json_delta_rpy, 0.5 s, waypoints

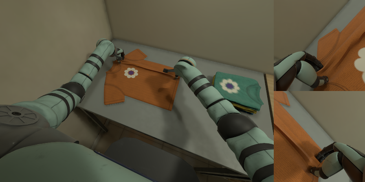R 614 2 13, 0 1 -100, 100 0 0, 24, tips 13 21 104, 17 57 105, 3 58 105. L 613 373 13, 1 0 -100, -100 0 -1, 24, tips 13 -22 104, 18 -57 105, 3 -58 105. Base. Head 22 53. Camera 105 29 589, 48 23 -85, 38 -92 -3

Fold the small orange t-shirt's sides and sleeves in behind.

{"right": {"position": {"x": 0.5, "y": 0.2, "z": -3.1}, "rotation": {"roll": -0.1, "pitch": 0.3, "yaw": -0.1}, "grip": 0.44, "thumb": {"thumb_x": 0.2, "thumb_y": -3.8, "thumb_z": -0.2}, "index": {"index_x": 0.5, "index_y": 5.6, "index_z": -0.3}, "middle": {"middle_x": 0.0, "middle_y": 4.8, "middle_z": -0.4}}, "left": {"position": {"x": -0.1, "y": 0.4, "z": -4.0}, "rotation": {"roll": 0.0, "pitch": 0.2, "yaw": 0.1}, "grip": 0.44, "thumb": {"thumb_x": 0.0, "thumb_y": 3.7, "thumb_z": -0.2}, "index": {"index_x": -0.1, "index_y": -6.0, "index_z": -0.2}, "middle": {"middle_x": 0.0, "middle_y": -6.0, "middle_z": 0.0}}, "base": {"forward": 0.1, "left": 0.0, "turn_left": 0.0}}
